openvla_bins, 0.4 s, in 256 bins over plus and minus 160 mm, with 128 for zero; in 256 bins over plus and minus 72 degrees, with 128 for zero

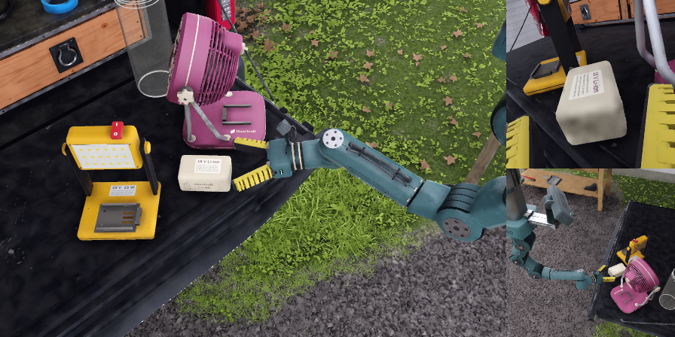R -46 -10 1107, -98 12 14, -1 -78 62, 92. Base. Camera 929, -1 -62 -78

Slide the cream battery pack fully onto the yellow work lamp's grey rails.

131 132 128 128 130 131 255 128 128 128
